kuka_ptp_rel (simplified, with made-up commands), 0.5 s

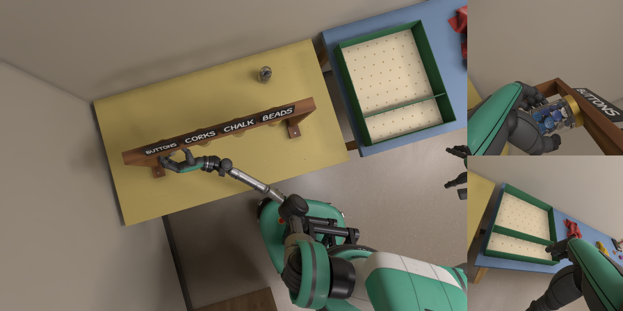R joints 86 63 -42 126 -106 103 -128, 445 -220 353, 0 0 -100, 100 0 0, 96, tips 15 -12 123, 21 106 124, 4 106 125, -13 107 122, -28 104 102. L joints 41 -6 65 96 38 22 29, 378 711 276, 57 70 42, 78 -63 0, 52, tips 17 -13 124, 21 -81 126, 3 -80 127, -13 -79 123, -28 -74 109. Torso joints 217. Base. Camera 327 463 1247, 7 2 -100, 14 -99 -1

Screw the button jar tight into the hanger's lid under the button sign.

R: PTP_REL {A1 -0.08, A2 0.12, A3 0.04, A4 0.15, A5 0.04, A6 -0.05, A7 0.06}
L: PTP_REL {A1 -10.54, A2 2.97, A3 -4.95, A4 -2.95, A5 10.45, A6 7.06, A7 -0.10}
L: GRIP(81.5)
L: SET_thumb({thumb_x -1.1, thumb_y 13.7, thumb_z 0.1})
L: SET_index({index_x 0.0, index_y -13.2, index_z -0.9})
L: SET_middle({middle_x -0.1, middle_y -16.0, middle_z -2.1})
L: SET_ring({ring_x -0.1, ring_y -16.6, ring_z -0.9})
L: SET_little({little_x 0.7, little_y -17.6, little_z -1.6})
